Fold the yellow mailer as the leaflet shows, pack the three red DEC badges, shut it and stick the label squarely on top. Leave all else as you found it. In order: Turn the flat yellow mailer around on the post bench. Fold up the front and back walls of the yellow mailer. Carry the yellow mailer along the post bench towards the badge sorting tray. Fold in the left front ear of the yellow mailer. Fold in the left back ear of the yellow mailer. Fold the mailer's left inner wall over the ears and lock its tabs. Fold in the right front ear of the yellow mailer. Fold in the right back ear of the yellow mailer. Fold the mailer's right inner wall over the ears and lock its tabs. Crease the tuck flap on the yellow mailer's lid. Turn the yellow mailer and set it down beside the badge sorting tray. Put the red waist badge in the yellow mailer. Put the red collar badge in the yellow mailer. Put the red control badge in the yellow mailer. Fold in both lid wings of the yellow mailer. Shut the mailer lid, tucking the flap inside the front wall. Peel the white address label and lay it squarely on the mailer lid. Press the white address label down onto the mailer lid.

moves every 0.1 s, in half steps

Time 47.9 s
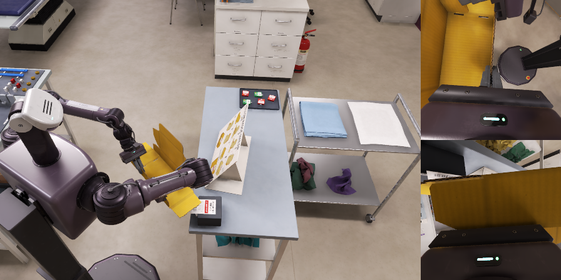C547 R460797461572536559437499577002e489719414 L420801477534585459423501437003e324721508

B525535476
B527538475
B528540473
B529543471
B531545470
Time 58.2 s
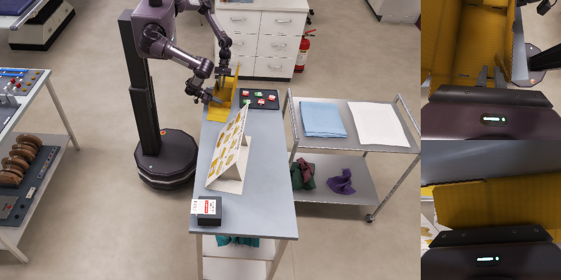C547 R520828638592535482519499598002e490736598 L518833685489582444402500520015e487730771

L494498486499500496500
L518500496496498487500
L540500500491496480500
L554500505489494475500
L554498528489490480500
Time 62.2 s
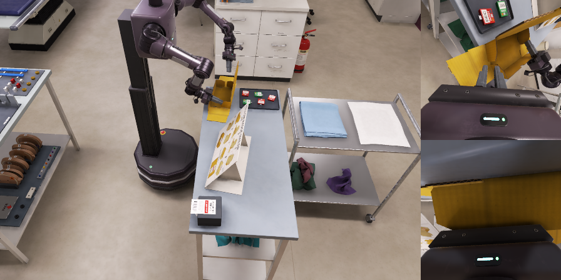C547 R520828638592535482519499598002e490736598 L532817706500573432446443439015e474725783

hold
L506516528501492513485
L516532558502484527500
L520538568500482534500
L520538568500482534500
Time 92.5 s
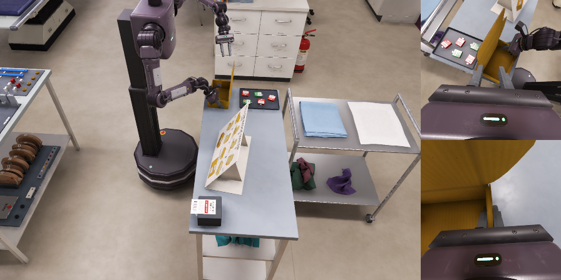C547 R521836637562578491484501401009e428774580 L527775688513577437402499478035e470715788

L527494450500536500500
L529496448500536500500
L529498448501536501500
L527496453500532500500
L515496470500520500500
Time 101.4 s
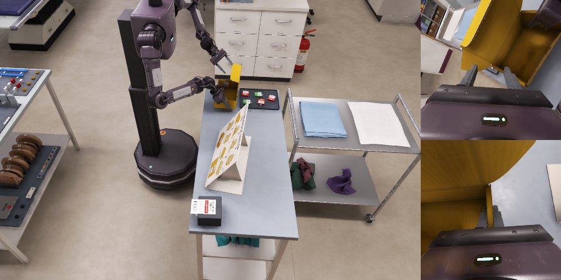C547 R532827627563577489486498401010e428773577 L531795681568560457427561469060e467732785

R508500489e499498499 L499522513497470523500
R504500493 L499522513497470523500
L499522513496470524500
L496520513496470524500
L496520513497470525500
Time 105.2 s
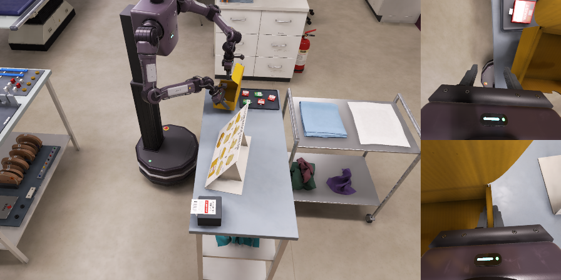C547 R529827624562577484474500403009e418772589 L533819696506600499478500402060e503739764

B497541451
B496545446
B496549441
B496552437
B496556433
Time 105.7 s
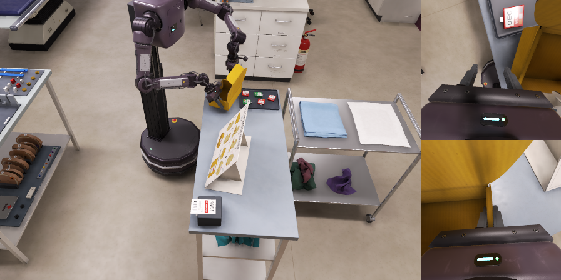C547 R520827626557577471454500411009e404772616 L539819695505600498457500410060e525739768

B496558430
B497561427
B497563425
B496565423
B496565422
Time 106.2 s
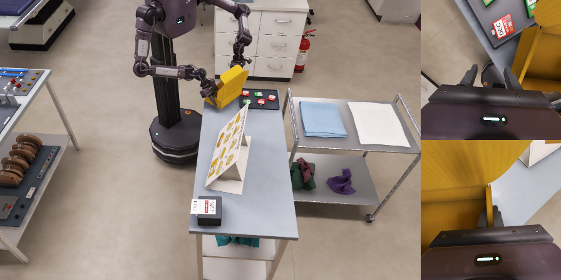C547 R510827631546577456431500428009e395772655 L547819692504600497433500425060e555739766

B496565421
B497566421
B497566421
B496565422
B496563424
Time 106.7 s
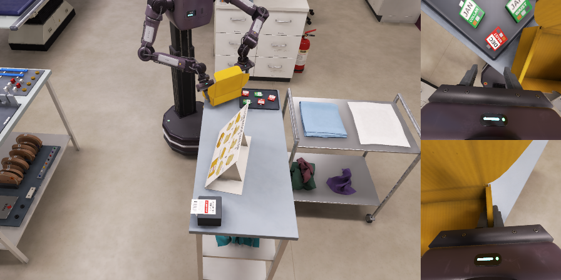C547 R501827639532577445414500450009e398772697 L554819687503600495415500447060e584739754

B496561427
B497559429
B496557432
B496554435
B496550440
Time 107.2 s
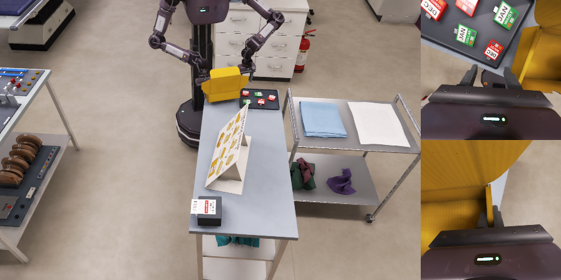C547 R495827649514577438402500478009e412772732 L559819680502600495403500474060e606739737

B497547444
B497543449
B497538454
B497533460
B497528465
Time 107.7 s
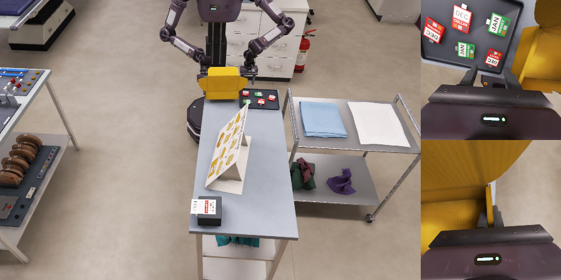C547 R493827657502577436400500497009e427772754 L562819674501600494400500493060e618739721

B497524471
B498518478
B498513485
B499507491
hold
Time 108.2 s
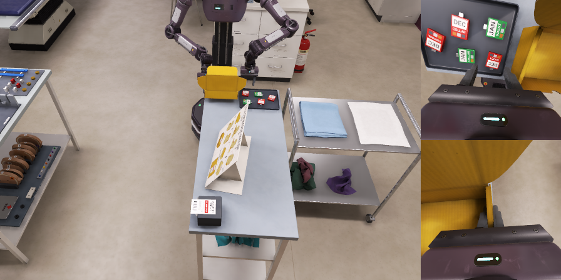C547 R492827660497577436400500505009e434772762 L562819672500600494400500501060e622739715

hold
hold
hold
hold
R503508503 L501500501500514500505e501488493
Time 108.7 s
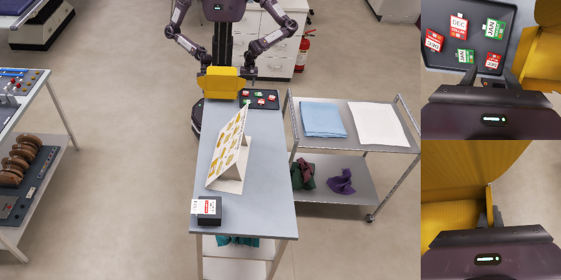C547 R491827660497577436400500505009e434772762 L562819672500600494400500501060e622739715

R501518501 L501502501500526500500e504478490
R501520501501500499500 L501502501500530500500e504478490
R500520503 L501502501500532500500e504476490
R501520504 L501502501500532500500e503476489
R503520503501500499500 L501502501500530500500e501476487
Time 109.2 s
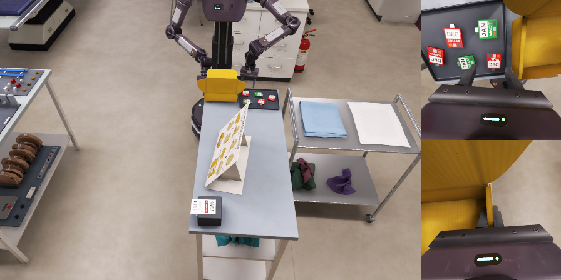C547 R492833660497577437400500505009e435773762 L562820672499600495403500526065e624733712

R503516503 L501502501500530500500
R500510503 L501500501500532500500
R500504503500500500500 L501502501500532500500
L501502501500530500500
L501502501500530500500
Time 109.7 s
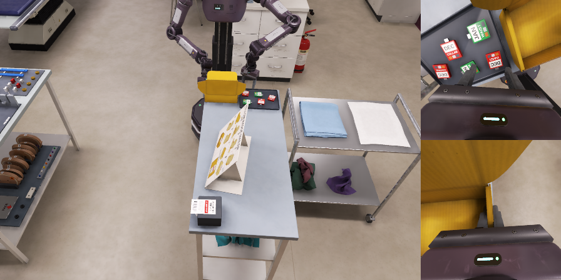C547 R492836660497578438400501505009e437774762 L563821672497600495416500554065e625730712

L501502501500530500500
L501502501500530500500
L501502501500532500500
L501502501500530500500
L501502501500530500500
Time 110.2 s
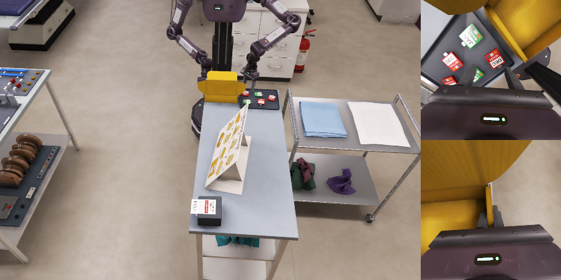C547 R492836660498578438400501505009e437774762 L564822671496600497436500577065e625729712

L501502501500530500500e497490494
L501502501500528500500
L500502503500526500500
L500502503500526500500
L501502501500526500500
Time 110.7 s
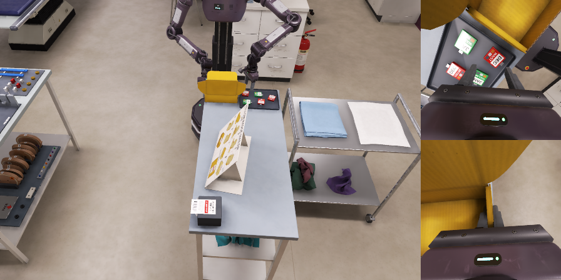C547 R492836660498578438400501505009e437773762 L564823671495600498461500592065e625728711

L501502501499524499500
L501502501499522499500
L501502501500522500500
L501502501500522500500
L501502501500520500500
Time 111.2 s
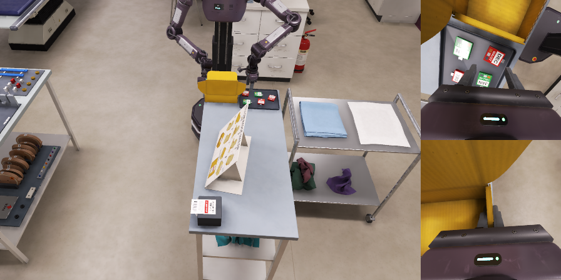C547 R492836660498578438400501505009e437773762 L565824671495600499481500598065e625727710

L500502503500518500500
L500502503500518500500
L501502501500522500500
L501504501500526500500
L501506501500528500500
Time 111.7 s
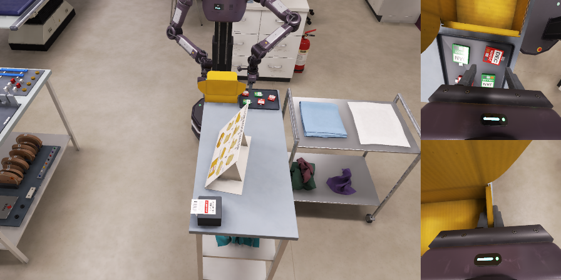C547 R492836660498578438400501505009e437773762 L565825671495600500504500600065e624727710

L501510501500528500500
L501522501500520500500
L499532501499512501500
L499534501
L500530503
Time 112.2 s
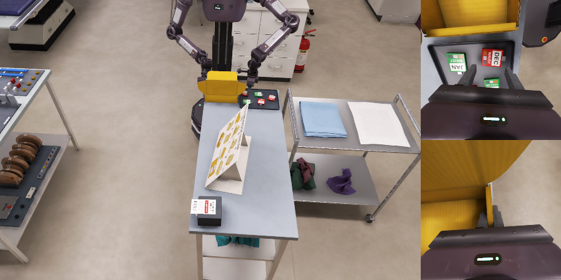C547 R492836660498578438400501505009e437774762 L565832671495600501520500598065e622729709

L500528503
L500526503
L500514503
hold
hold
R499502501499500501526 L500498500500500500495
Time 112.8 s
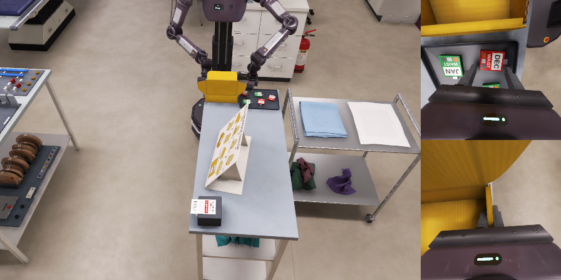C547 R492836660498578438400501505009e437773762 L565838671495600501520500598065e621732709

hold
L499498501
L499498501500500500495
hold
L500498503500500500495
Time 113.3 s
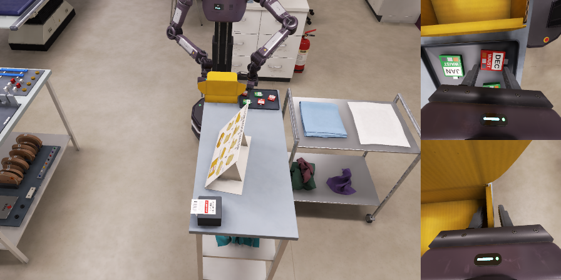C547 R492836660497578438400500505034e437774761 L565838671494600501520500598055e621732709

hold
L499500501499500499495
L499500501
L499500501500500500495
R499494504 L500496503
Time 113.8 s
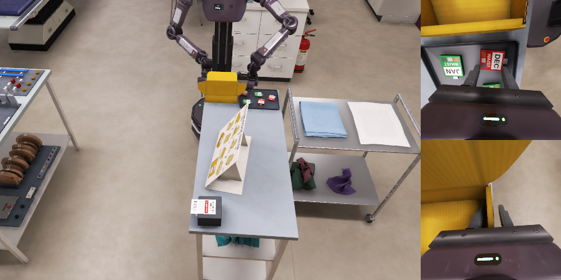C547 R492836660497578438400500505035e437773761 L565838671495600501520500598049e621732709

R497458514499492499500 L500480503500500500504
R496420524500482497500 L499456501
R490408527500476497500 L496428504
R485414524500472497500 L493410510
R476436513501470499500 L479412518497498500500
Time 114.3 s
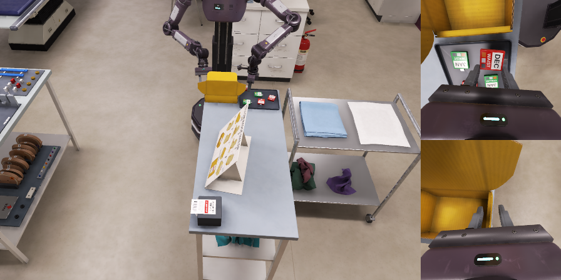C547 R491820665507578438400502490035e430771771 L565826671495600501520501598049e625726710

R469462506501470499500 L463428531496496499500
R463474503503466497500 L442444538494496500500e486478480
R460476503503464497500 L424456537492494503500e472476469
R459476504503464497500 L412472526490494501500e452482458
R459476504503462497500 L410486512489494500500e433486451
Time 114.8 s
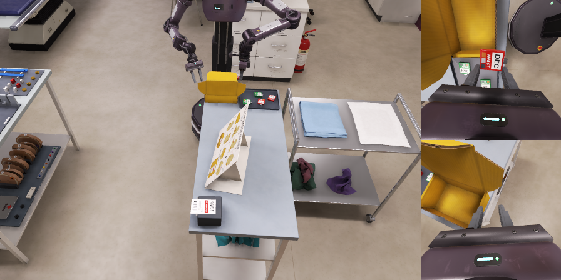C547 R480809666530578446410504457035e430771774 L548809680494600493515508598049e620720704

R462476502503462497500 L404494501489494500500e423498452
R466476500503464497500 L402498493489492503500e415502458
R473474496503464497500e454466447 L405500493489492503500e411492462
R482474493501464499500e445452439 L412502489489494503500e409494469
R487474487501464499500e454450435 L416516479489494503500e414508479
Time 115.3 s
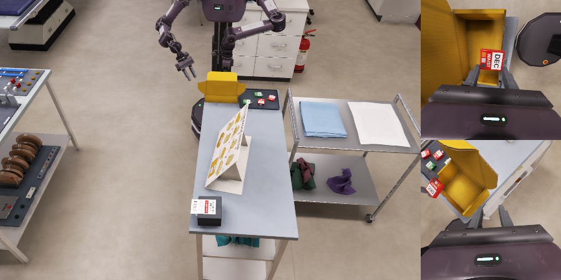C547 R472802665548578461431507428035e417762762 L521809678494598482509519598049e596719693

R493476484503466497500e471454432 L423528472490494501500
R501474479503466497500e480454427 L446528475493496501500
R508474474501464499500e488452418 L470520479496498501500
R513472470501464499500e498452414 L490510490
R513470467501464499500e508450412 L500502500499500501500
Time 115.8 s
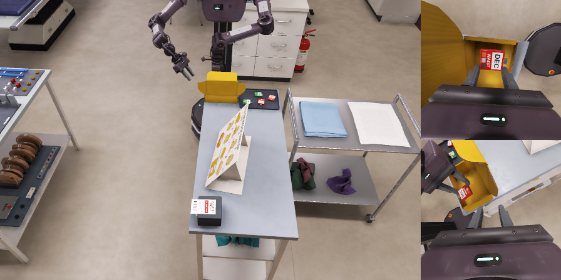C547 R471796659559578479456510411035e412749742 L508815672494597477505524597049e582722692

R511470469500464497500e517446412
R513470470501464496500e521434411
R513472470503464497500e526416408 L501498501
R508472469501468499500e533410415
R504480482500482500500e525440446
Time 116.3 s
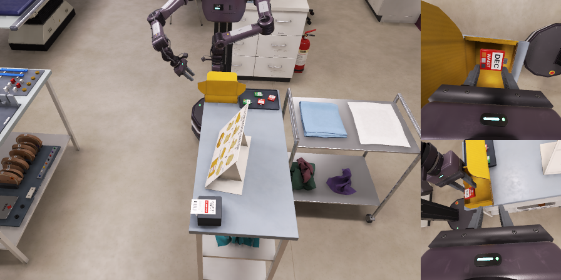C547 R474789650565576503490512401035e417729718 L508815672493597476505524597049e582722692

R501492496499494501500
hold
hold
hold
hold
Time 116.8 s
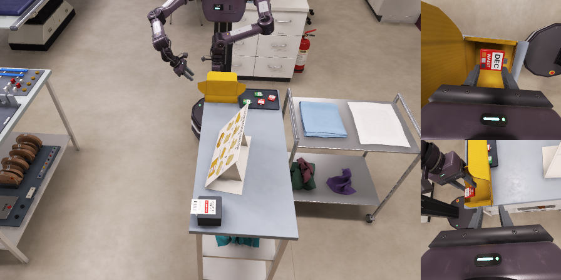C547 R474787648565576506495512401035e417726717 L507815672493597476505524597049e582722692

R507498504 L506500500
R510498504 L507500501
hold
hold
L503498503
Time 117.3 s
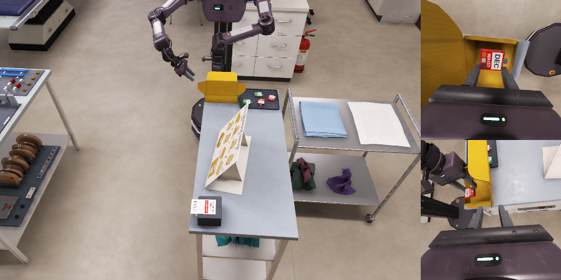C547 R475787648565576506495512401035e418727717 L508815672493597476505524597049e582722692

hold
L503512500
L503552497504498499500
L503582497510496499500
L501580499516498501500
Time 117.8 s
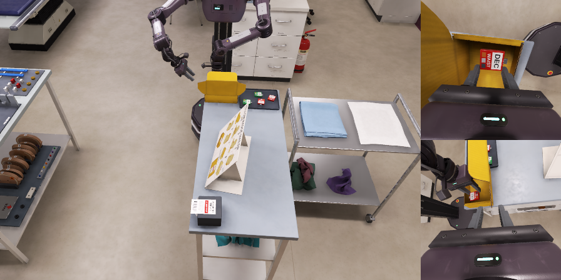C547 R475787648565576506495512401035e418727717 L508828671495598482504518598049e580728693

L503562497518500501500
L503546500517500500500
L501530501511500500500
L501512501506500500500
hold
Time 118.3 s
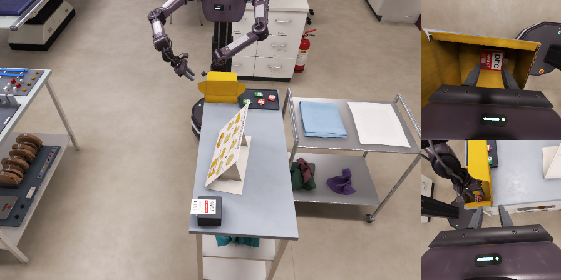C547 R475787648565576506495512401035e417727717 L508837671495600493504507600049e575734695

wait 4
L500498503
hold
hold
L503498503500500500510
hold
hold
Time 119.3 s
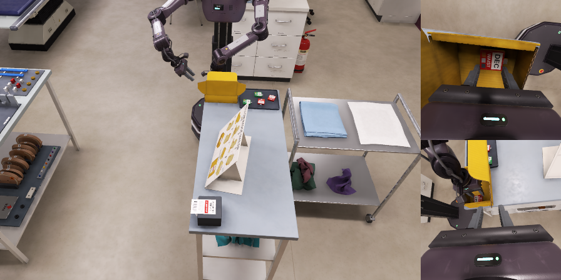C547 R475787648565576506495512401035e418727717 L508837671495600493504507600049e575734695

hold
hold
hold
hold
L501470504490500501500
L501432507476500502500e530464487
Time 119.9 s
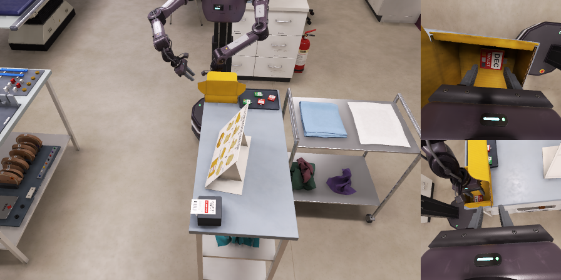C547 R475787648565576506495512401035e418727717 L508835671495599490504510599059e577733695

L504410510475500500500e530454484
L507408513483498500500e524458487
L523428520493492501500e534472494
L548456531499484501500e547484501
L565482531503476503500e555494507
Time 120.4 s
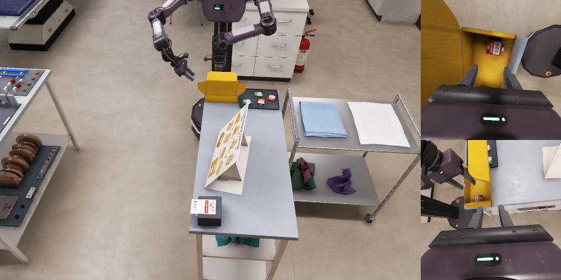C547 R475787648565576506495512401035e418726717 L512815675495597476499524597059e587723693

L565494522504472504500
L562498514506472503500
L564500510506470503500
L567500510506468503500
L571500508504466504500
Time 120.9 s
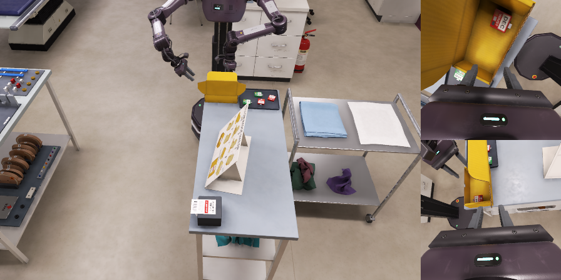C547 R475787648565576506495512401035e418726717 L530814679498598479472519594059e603723697

L571500505504464504500
L571500505504464504500
L569500501506466503500
L566500495506466503500e548490525
L565502486504466504500e543488525
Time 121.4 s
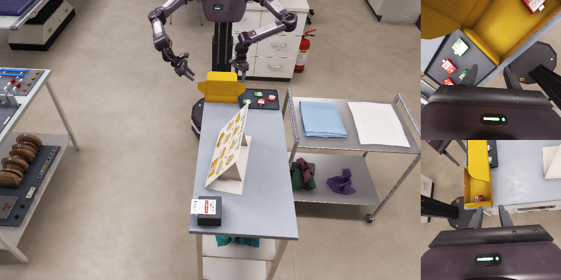C547 R475787648565576506495512401035e418727717 L549814679500599484441513580059e619723704

L564504476504466504500
L563506467504464504500
L561506461506464506500
L559506454506466506500
L558506450504466504500
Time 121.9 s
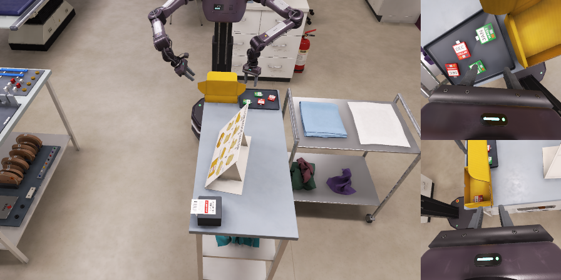C547 R475787648565576506495512401035e418727717 L568816668500599489416506553059e628721711

L556508452506464503500
L559506452506464503500
L559506452504466504500
L558506453503466503500e491498492
L539504469501476501500
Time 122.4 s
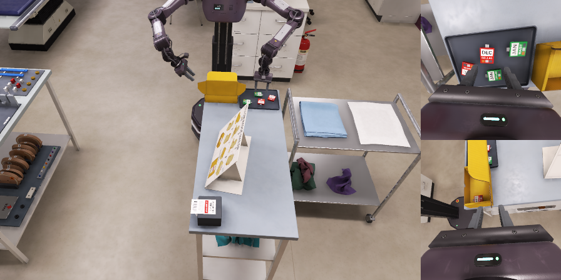C547 R475787648565576506495512401035e418727717 L584818654500600495402501522059e628721711

L514500489
L500498500500498500500
hold
hold
L499530501499502501500
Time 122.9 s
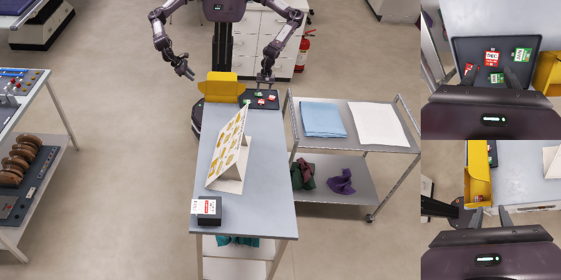C547 R475787648565576506495512401035e417727717 L585819652499600495402500517059e627721711

L496572499499504501500
L496576501
L497550500
L499534501
L500532503
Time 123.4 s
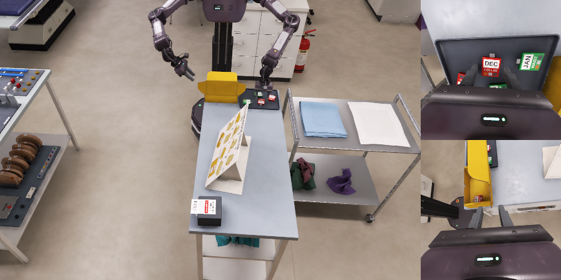C547 R475787648565576506495512401035e418727717 L585835651499600495402500519059e623729709

L501522504
hold
hold
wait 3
L497498503
hold
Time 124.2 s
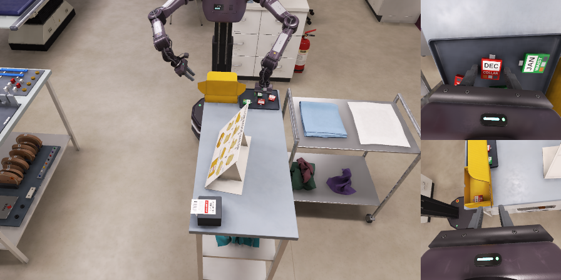C547 R475787648565576506495512401035e418727717 L585838652499600494402500519059e622730709

hold
hold
L501498501500500500495
hold
L500498503
hold
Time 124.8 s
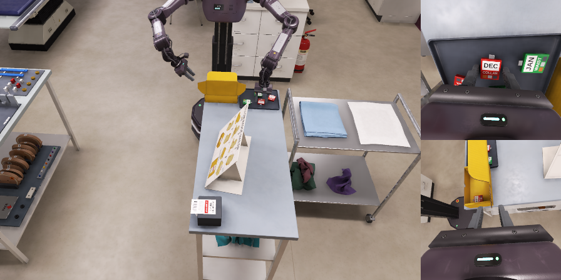C547 R475787648565576506495512401035e418727717 L584837652499600495402500519054e622730709

L500498503500500500495
hold
L500500503500500500495
hold
L500498503500500500495
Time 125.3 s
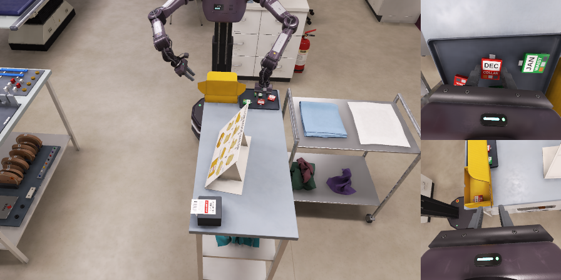C547 R475787648565576506495512401035e418727717 L584838652499600495402500519044e622730709

hold
L500498500500500500495
hold
L500492503
L500472503500500500504
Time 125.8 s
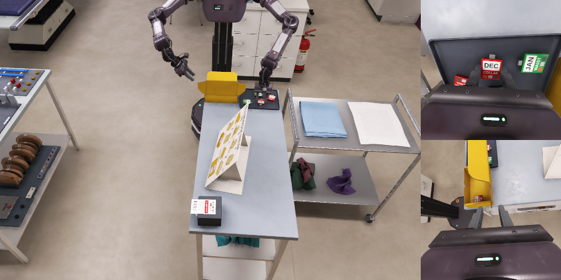C547 R475787648565576506495512401035e418727717 L584836652499600495402500519043e622730709

L499446504e510470496
L497420506499504499500
L490414510499508499500
L477432520499516499500
L466456528497524497500
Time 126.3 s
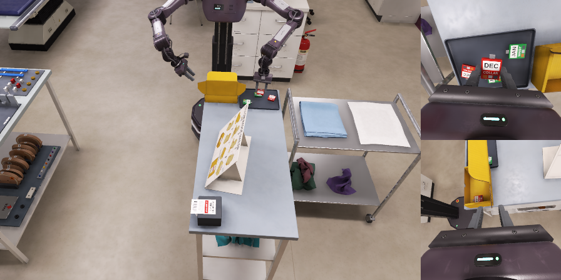C547 R475787648565576506495512401035e418727717 L581818655499600493404501528043e627721710

L458474534496530496500
L452482537496534496500
L449486540496536496500
L449486540494538494500
L449486540493538496500
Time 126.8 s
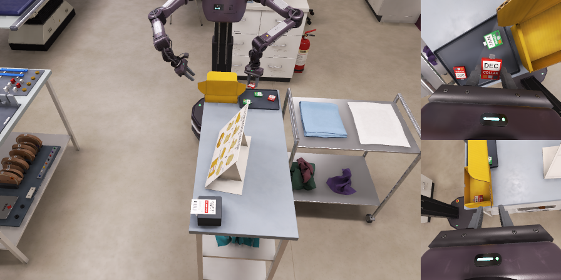C547 R475787648565576506495512401035e418726717 L567813665501599488419508559043e627720710

L446486540494536497500
L446486540496536496500e480494480
L448486538496536496500e474492478
L446488534496536496500
L445490530496536496500
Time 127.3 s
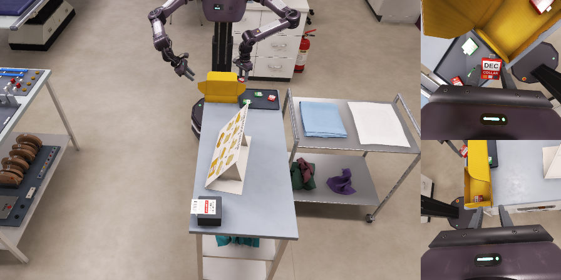C547 R475787648565576506495512401035e418726717 L552810675499599483445514582043e621719705

L444494523494536497500
L441500514493536496500
L438506506494538494500
L434508496496538496500
L432512489494536497500
